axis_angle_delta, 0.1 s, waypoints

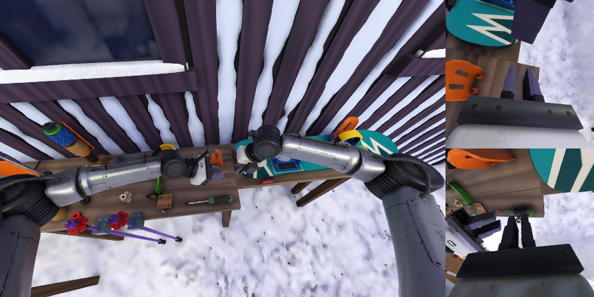R 486 -97 162, 4 38 -92, -8 -92 -38, 9. L 479 -17 144, 1 -80 -60, -100 -4 4, 16. Base. Head -6 55. Camera 232 -8 662, 57 -6 -82, -11 -99 0

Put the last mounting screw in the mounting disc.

right position: 1.5 -4.2 -1.0; rotation: -0.41 0.24 -0.88 8.0; gripper: 0.0
left position: -3.1 1.7 0.2; rotation: 0.31 0.71 0.63 15.5
base: 0.0 0.0 0.0
head: -1.0 0.0
